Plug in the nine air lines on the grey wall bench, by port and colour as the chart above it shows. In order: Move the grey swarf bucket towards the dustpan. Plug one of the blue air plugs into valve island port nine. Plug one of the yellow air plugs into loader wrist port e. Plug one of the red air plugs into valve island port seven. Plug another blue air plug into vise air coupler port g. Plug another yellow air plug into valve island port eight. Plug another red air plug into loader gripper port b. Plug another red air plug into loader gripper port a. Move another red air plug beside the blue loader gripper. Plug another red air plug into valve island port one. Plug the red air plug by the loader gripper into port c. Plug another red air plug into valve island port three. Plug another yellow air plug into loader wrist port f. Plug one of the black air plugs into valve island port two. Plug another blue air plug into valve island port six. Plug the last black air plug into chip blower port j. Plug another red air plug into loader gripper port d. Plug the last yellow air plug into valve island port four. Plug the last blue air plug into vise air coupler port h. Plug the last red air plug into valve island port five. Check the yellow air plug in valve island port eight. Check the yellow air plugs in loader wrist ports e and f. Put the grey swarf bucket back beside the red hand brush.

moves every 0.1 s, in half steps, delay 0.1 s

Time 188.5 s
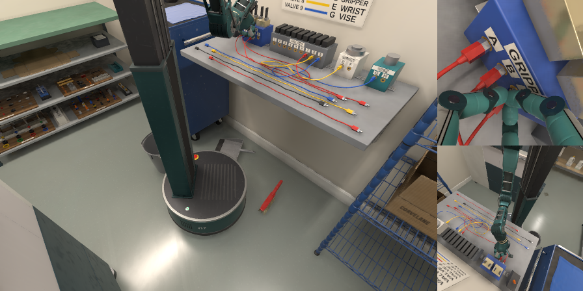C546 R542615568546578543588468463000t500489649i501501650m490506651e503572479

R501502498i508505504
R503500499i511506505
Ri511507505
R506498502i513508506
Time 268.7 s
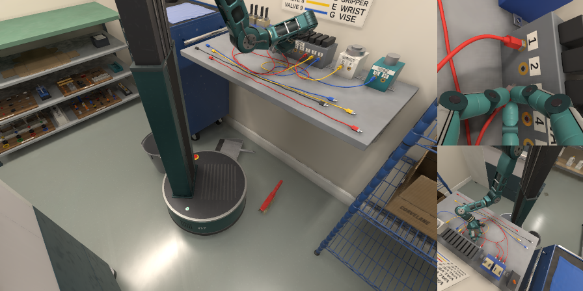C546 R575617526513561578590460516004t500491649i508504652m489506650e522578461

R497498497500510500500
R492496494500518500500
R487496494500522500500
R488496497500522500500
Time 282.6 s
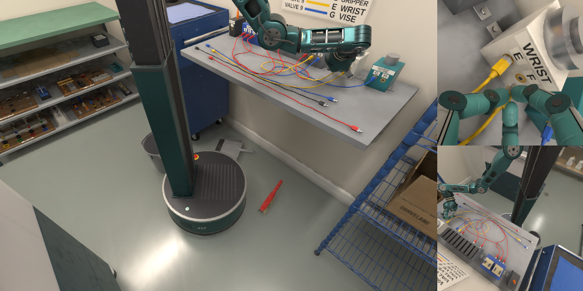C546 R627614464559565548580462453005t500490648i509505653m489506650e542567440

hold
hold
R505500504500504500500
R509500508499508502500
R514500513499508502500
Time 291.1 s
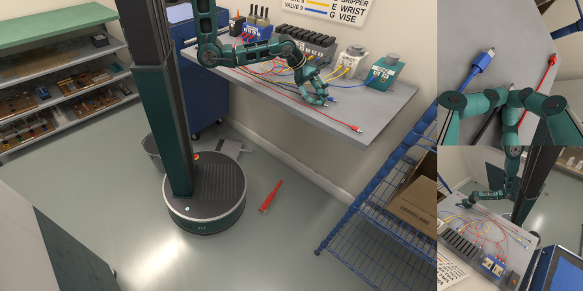C546 R594624424549559436449460424000t500489649i502501649m490506650e491586449

Ri517510508
Ri505503503
Ri496498498
Ri493496497
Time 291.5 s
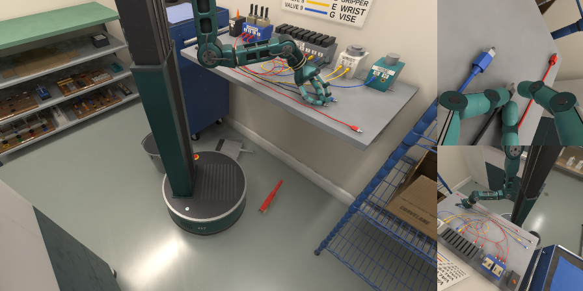C546 R594624424549559436449460424010t500490649i515509656m490506650e491586449

hold
hold
hold
R497490501
R498468506
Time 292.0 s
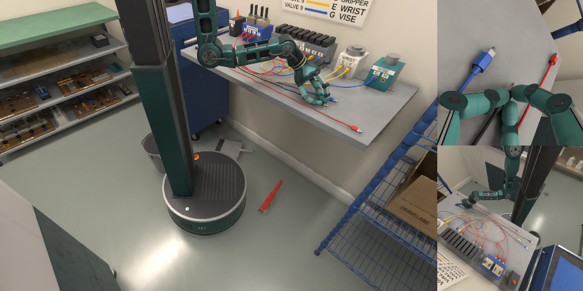C546 R594624424549560436449460424005t500490649i510506653m490506650e491586449

R501444518500488500500
R501436533500474500500
R501440548500460500500
R502446560500452500500
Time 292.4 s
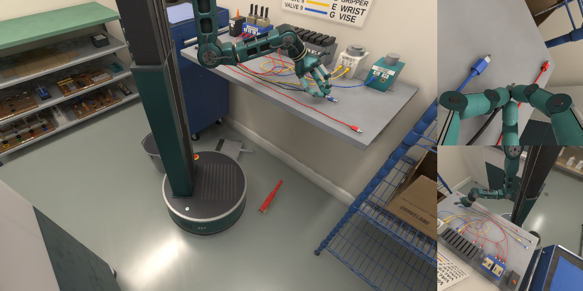C546 R594615428553560441456460419005t500490649i510505653m490506651e490586449

R502450566500448500500
R504450567500446500500
R502454571500446500500
R498458575500446500500
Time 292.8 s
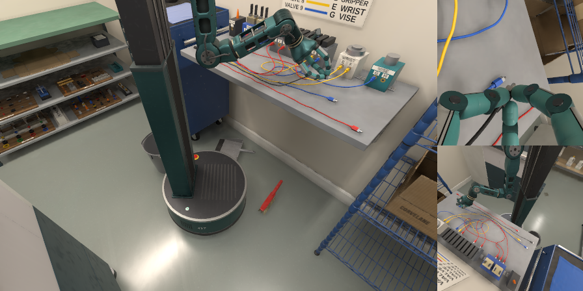C546 R595602444573560467491460409005t500490649i509505653m490506651e490586449

R481470590502448501500
R466482603502450501500
R452498610499454502500
R444508613500458500500
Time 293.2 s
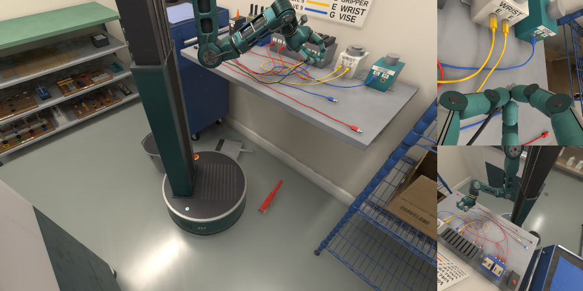C546 R590597463580560495524460411005t500490649i509505653m490506651e489586449

R440514613500460500500
R441512612502460501500
R443512611502460501500
R443514611502460501500
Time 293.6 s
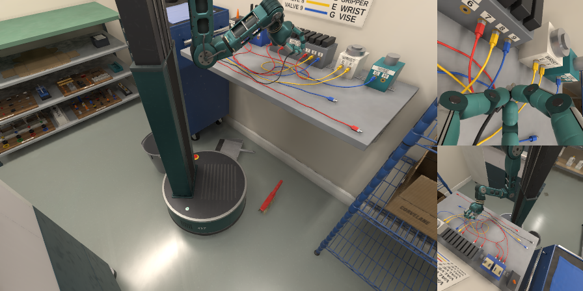C546 R579599484579560514545460420005t500490649i509505653m490506651e484586448

R445516611499460502500
R449518609499462502500
R460524598501468503500
R470532585500472504500
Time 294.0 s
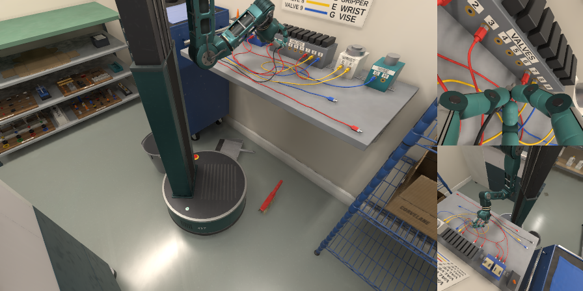C546 R568602507572561535565460436005t500490649i509505653m490506651e485586447

R482536571498476506500
R490536559498480506500
R498534549498484506500
R507530544498488504500
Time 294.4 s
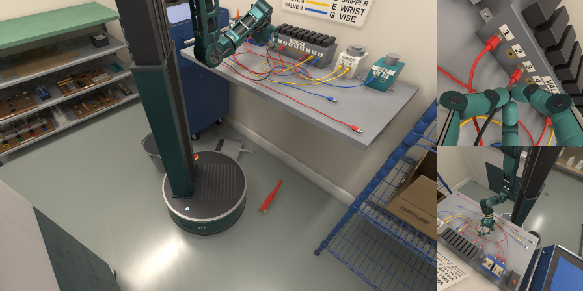C546 R563609523563563545576461448005t500490649i509505653m490506651e490586450

R517522536
R523516527
R516508513
R507502505
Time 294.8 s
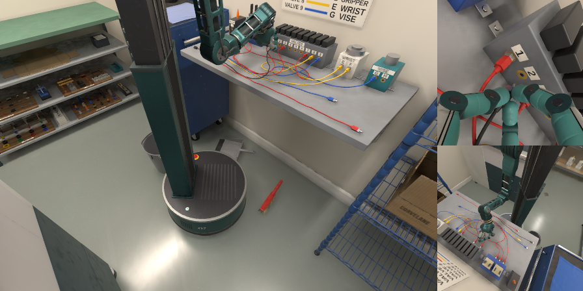C546 R565614531559565548579462453005t500490649i509505653m490506651e495585454

hold
hold
hold
R507500505500504500500
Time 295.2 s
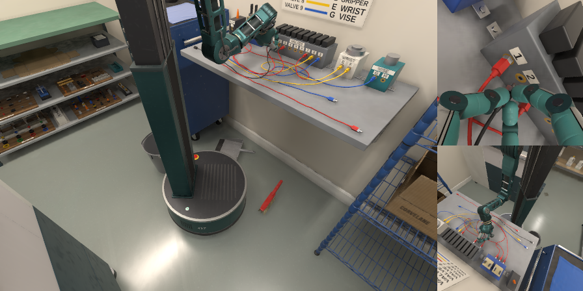C546 R566614532559564548579462453005t500490649i509505653m490506651e496585455

R513500510501506498500
R516500513501506498500
R514500513
R514500513
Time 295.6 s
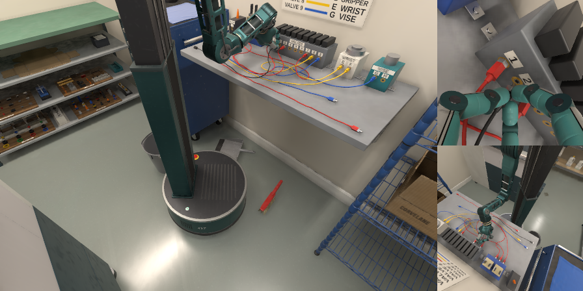C546 R569614534562564546577461450005t500490649i509505653m490506650e498585457

R517498512
R520498515
R523498518
R521498518
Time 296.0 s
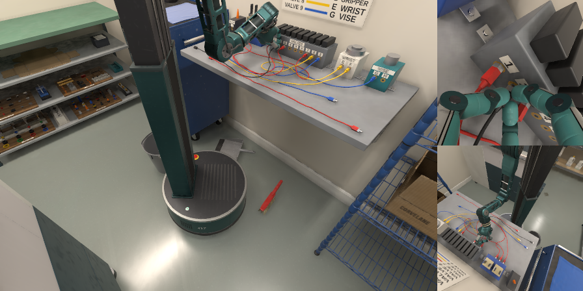C546 R570614535561565546578462450005t500490649i509505653m490506650e500585459

hold
R515498511
hold
R513500510i503501502
R506500502i503502502
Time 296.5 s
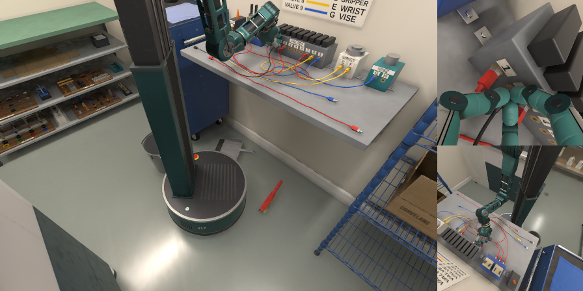C546 R571614535561565546578462450004t500490649i508504652m490506650e500584459

R498500495i504502503
R498502495i504503502
hold
Ri500500499
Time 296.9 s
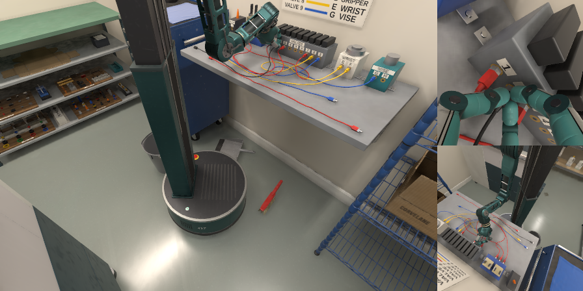C546 R570614535562564546577461450004t500490649i508505653m490506651e499585458

Ri501500499
Rt500516490m524486482
R498500495t500506497i500500501m509495495
R495500496t500499500m499500500
R493500495t500499500i501501501m499501500
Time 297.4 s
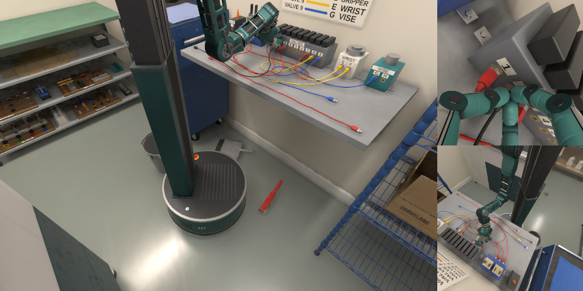C546 R570614535562564546577461450005t500490649i509505653m490506651e499585458

R492498492t500499500
R488486488
R481472483500496500500
R462462477500486500500t500499500i502501499
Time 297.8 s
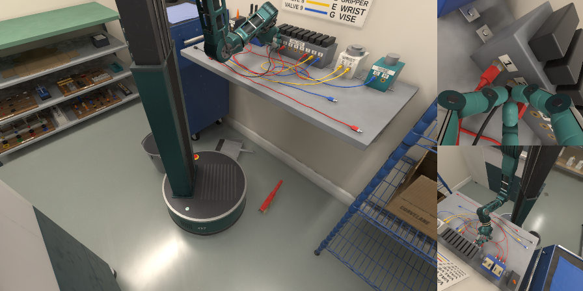C546 R569613534562564546578461450008t500488649i510506654m488507651e498585457

R440462476499472502500t500498502i506503499m499501501
R421474496499460502500t500497502i505503499m498501501
R408490521500450500500t500497502
R401498538500446500500m498501501
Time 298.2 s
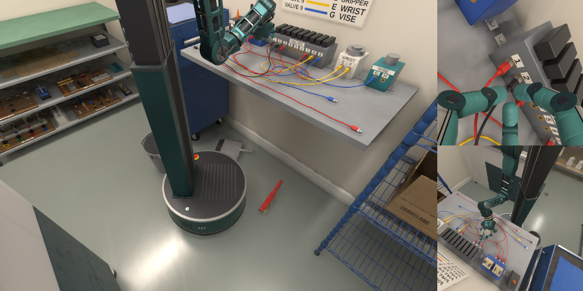C546 R558606530552564556585462464012t500486651i513508652m488507651e494586453

R401500542500446500500t500498501
R403500543500446500500
R402502540499444502500
R402502540500444500500
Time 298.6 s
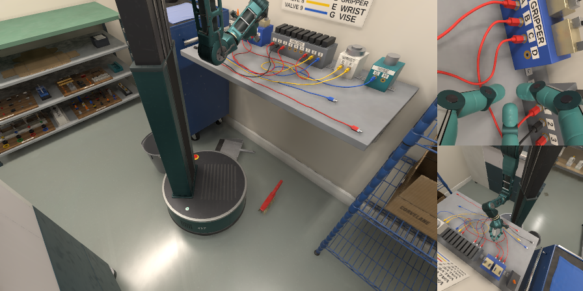C546 R536606539528564571592461498016t500484652i515509652m486508652e493586453

R404504541502446501500
R406506542502446501500
R406508542504446502500
R405510544504446502500
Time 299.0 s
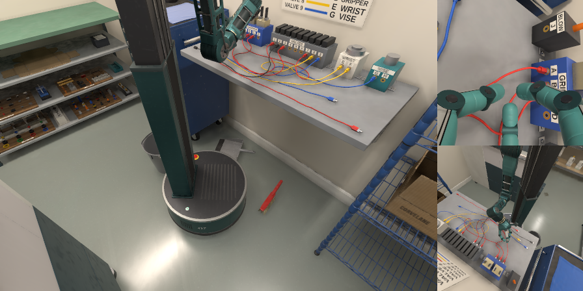C546 R516607547499564577586461533017t500484652i515509652m486508652e495585458

R400510544506446502500
R402512545506448502500
R411518540506454502500
R441530527502468501500
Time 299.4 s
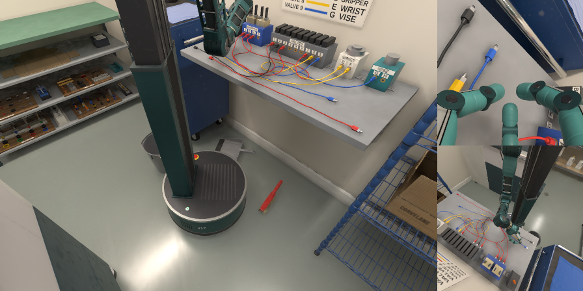C546 R494609556470561573568460561017t500484652i515509652m486508652e497584467

R473540512498482499500
R492530503497492501500
R500512500
R503502499500500500500
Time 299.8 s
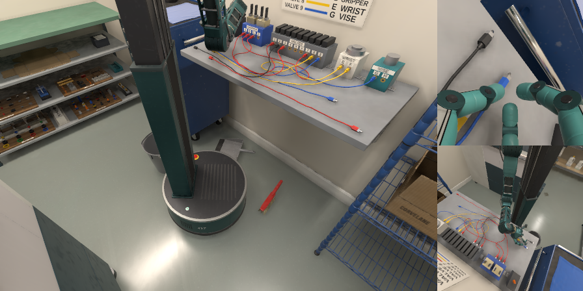C546 R486616560458560568558460571017t500484652i515509652m486508652e497582472

hold
R498502504t500497500i502501500m497502500
R491512516t500495500i504502500m496503500
R485524530
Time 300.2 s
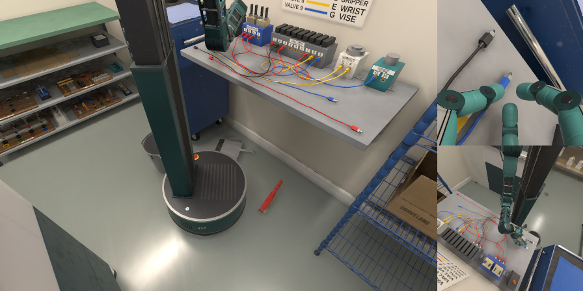C546 R486616560458561568558460571017t500483652i515509652m486508652e497582472

R483532534
R485534530500502500500
R491532516
R498526506
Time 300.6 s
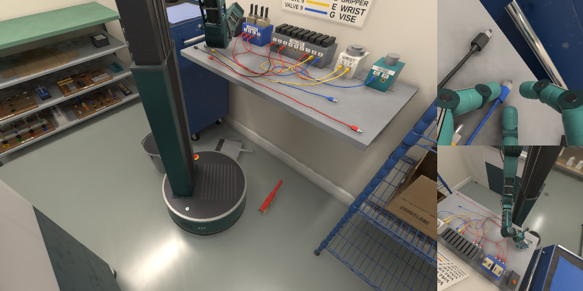C546 R483622566458561568558460571026t500479652i518511652m482510652e497581476

R501516498
hold
R501514498t500496502m498501501
Rm497502502
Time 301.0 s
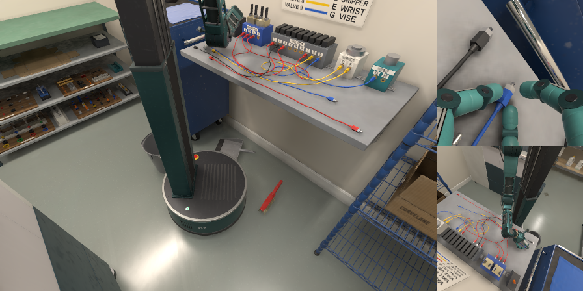C546 R482624567458559569558460570023t500482651i519511653m483510651e497581477

Rt500499502i498499500m500500502
Rt500501502i496497500m502499501
Rt500502501m503498501
Rt500503501i495497500m503498501
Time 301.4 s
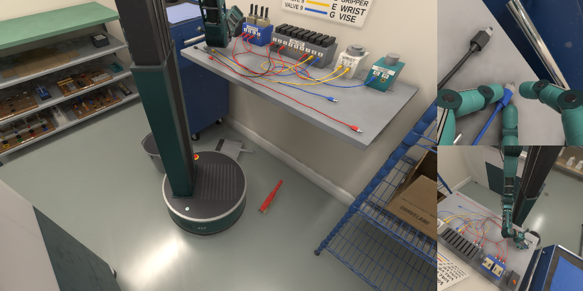C546 R482624567458560569558460570020t500483651i517510653m485509652e497581477

Rt500497501i495497500m498501501
Ri495497500
Ri495497500
Ri495497500
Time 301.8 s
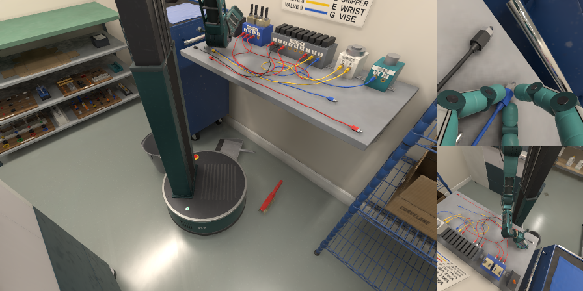C546 R482624567458560569558460570013t500485651i512507653m486508652e497581477

Ri495497500
Ri495497500
Rt500508497i487493491m512493494
Rt500519490i476486479m524486483
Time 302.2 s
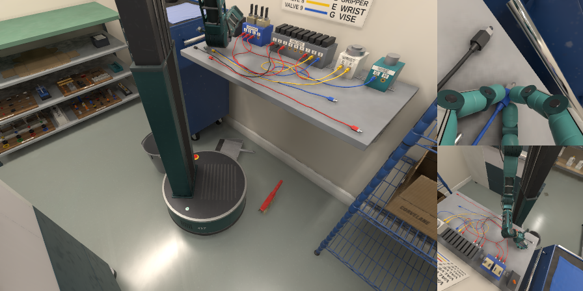C546 R482624567458560569558460570009t500485651i506503653m486508652e497581477

Rt500527483i468482467m534480472
Ri469482469m530482474
Rt500523485i472484473
Ri472484473
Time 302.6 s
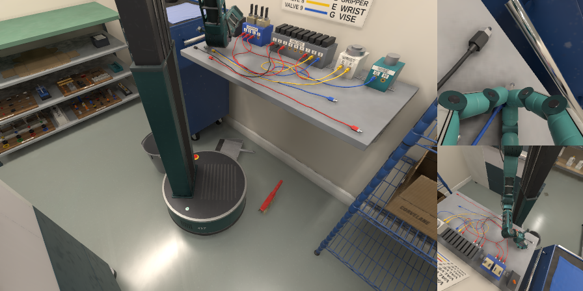C546 R482624567458559569558459570000t500489649i502501649m490506650e497581477

hold
Ri490494493
Ri514508508
R502514496i518510508
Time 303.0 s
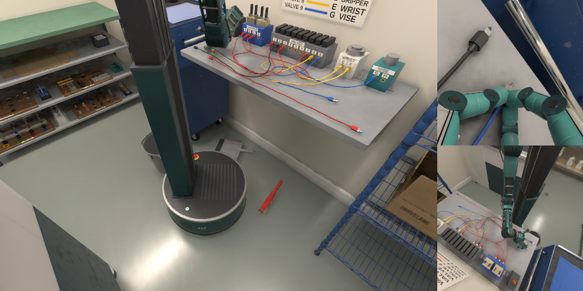C546 R482624567458559569558459570000t500489649i502501649m490506650e497581477

Ri515508507
Rt500521486i501501500
Ri494496497
hold
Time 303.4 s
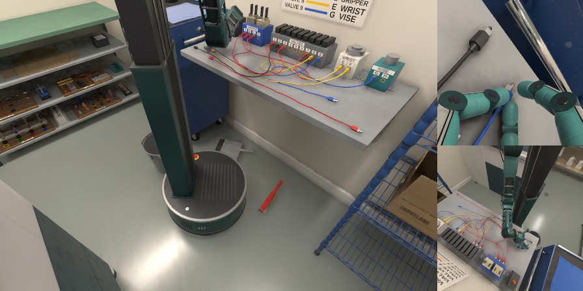C546 R482624567458560569558459570008t500490649i513508655m490506650e497581477

hold
hold
hold
R502490496
R504466495498502499500
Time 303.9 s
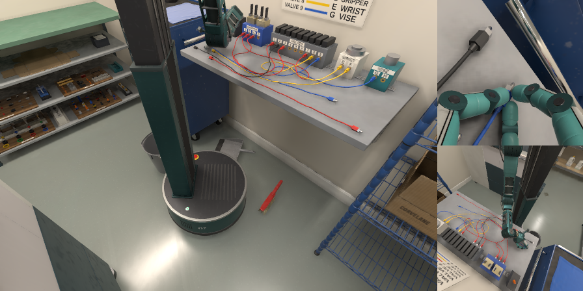C546 R482624567459560569558460570006t500490649i510506653m490506650e497581477

R518440493500514500500
R534430486500526500500
R552428477500540500500
R566430474500550500500
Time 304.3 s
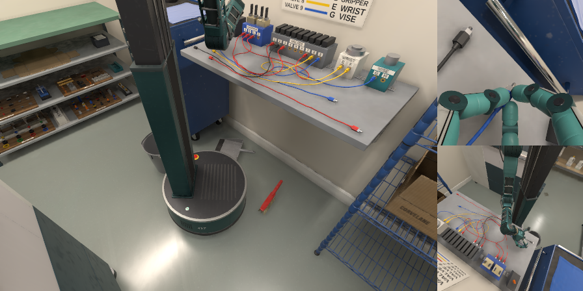C546 R488612565468561573567460563005t500490649i510506653m490506650e497582474

R573432473500554500500
R575436472502554501500
R586448459502552501500
R595464443500550500500
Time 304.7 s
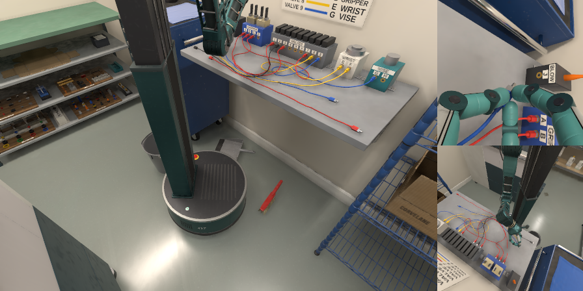C546 R503598559497561579585460534005t500490649i510506653m490506650e496584466

R601484428500542500500
R600500419500534500500
R599512417500530500500
R599514417501530498500
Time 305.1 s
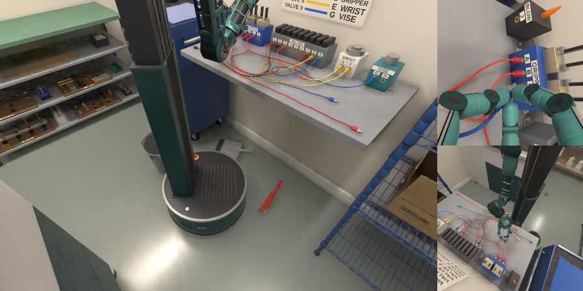C546 R527596542521561577592461506006t500490649i510506653m490506650e494585455

R599514418501530498500
R599514418500528500500
R601516417498528499500
R601516417498530499500
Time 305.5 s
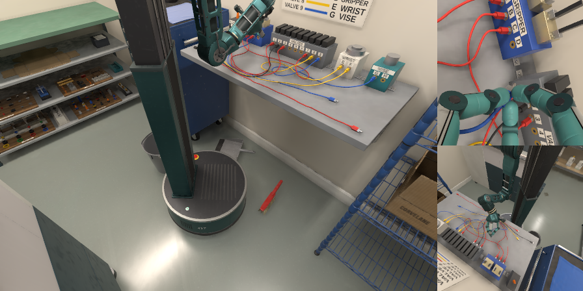C546 R545598527534560572592461490006t500490649i510506653m490506650e493586452

R600516419498530499500
R599518423498530499500
R591526437498530499500
R581536454497530501500
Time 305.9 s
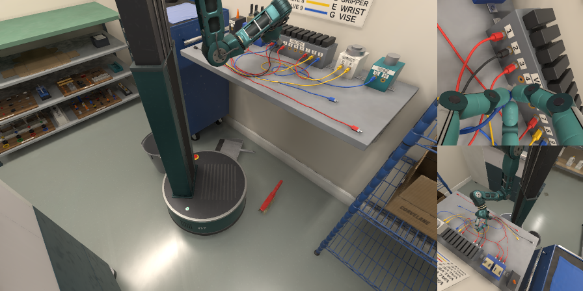C546 R568602509550561562587461469006t500490649i510506653m490506650e496585451

R567540472495526502500
R557538483494524504500
R551536494495520502500
R545532502497516501500
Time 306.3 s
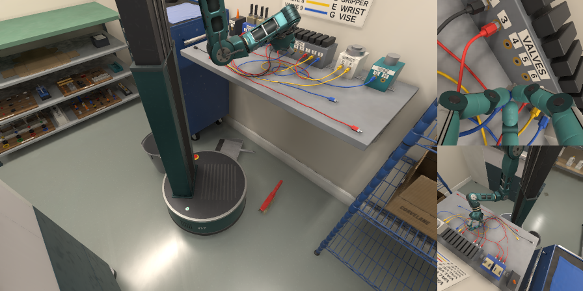C546 R580609505557564552582462457006t500490649i510506653m489506650e500585452

R538526512
R531516518499504502500
R518508514
R506502507500500500500
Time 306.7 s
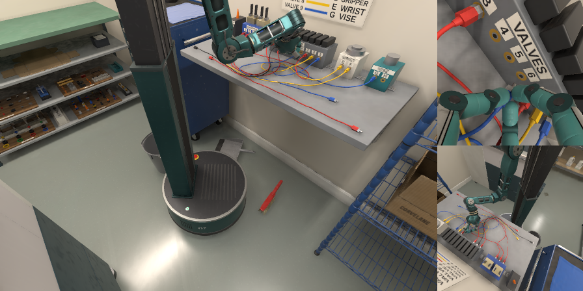C546 R588614507559565548580462453006t500490649i510506653m489506650e505584454

hold
hold
hold
hold
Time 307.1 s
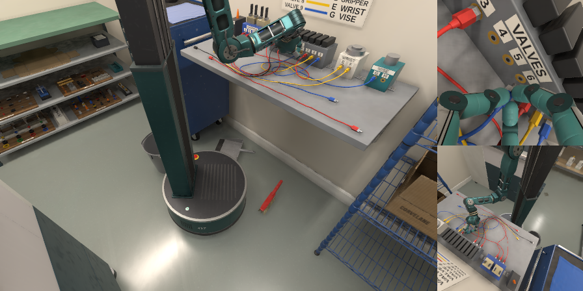C546 R588614508559565548580462453006t500490649i510506653m489506650e506584454

R507502505499504502500
R513500510499506502500
R517500512
R517500512
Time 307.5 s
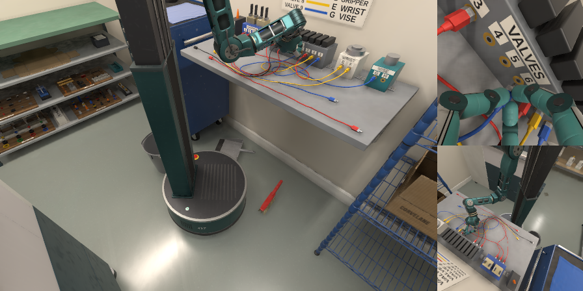C546 R589614509560565546579462451006t500490649i510506653m489506650e506584455

R514500513
R516498513
R519498517
R523498518
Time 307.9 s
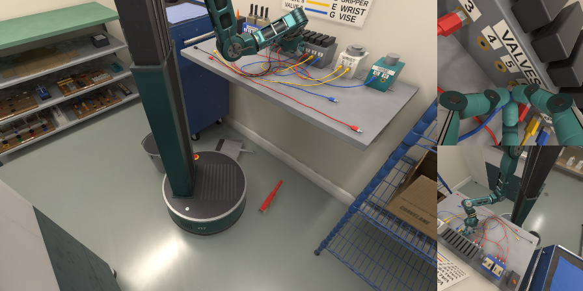C546 R591615510559566546579463451006t500490648i510506653m489506650e509583456

hold
R516498513501500498500i499499500
Ri502501502
Ri503502503
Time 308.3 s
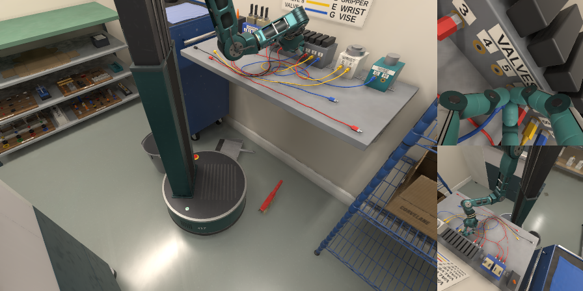C546 R592614511560566546579463451003t500491648i507504652m489506650e511583456

R513500510i505503503
R506500502i506504503
R497502497i508504503
R496502494
hold
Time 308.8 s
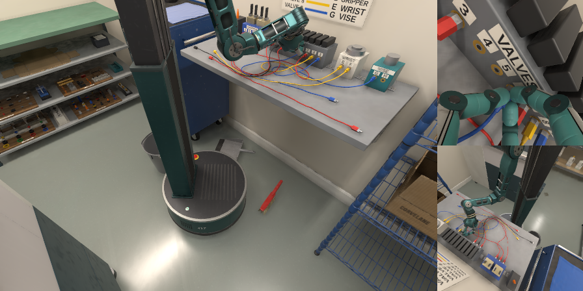C546 R592614511560565546579462451004t500490648i508504653m490506650e510583456

hold
R498500495
Rt500497503i506504499m511494494
R498500495t500491505i508504499m495503503
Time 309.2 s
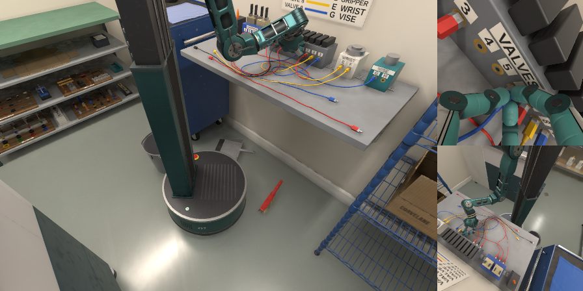C546 R592614511560565547579462451004t500490649i509505653m490506650e509583456

R496500494t500490505i508505499m494504503
R495500496t500491504i508504500m493504503
R497498497m494503502
R492484492t500500499
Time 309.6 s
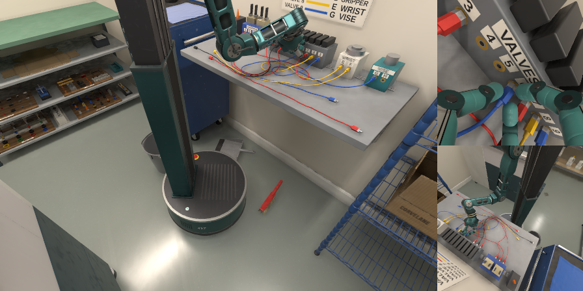C546 R591614510560565546579462451019t500481654i515509652m486508652e509583455

R480470485500498500500t500503498i502501501
R455462478501486498500t500504498i499499501m499500500
R430462481501474498500i497498501m502499499
R407474503501464498500m503498499
